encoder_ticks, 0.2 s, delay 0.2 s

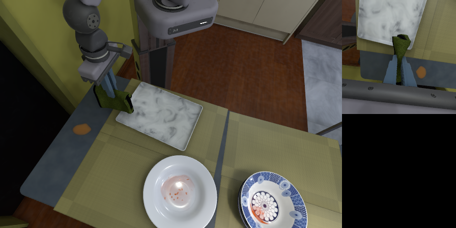R joints 61 26 123 2 31 -107, 230 -302 886, 1 0 -100, 70 -71 1, 10. Torso joints 834. Camera 627 -313 1395, -40 27 -88, 45 89 7
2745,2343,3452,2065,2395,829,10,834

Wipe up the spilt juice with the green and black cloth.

2880,2421,3349,2054,2417,698,6,834
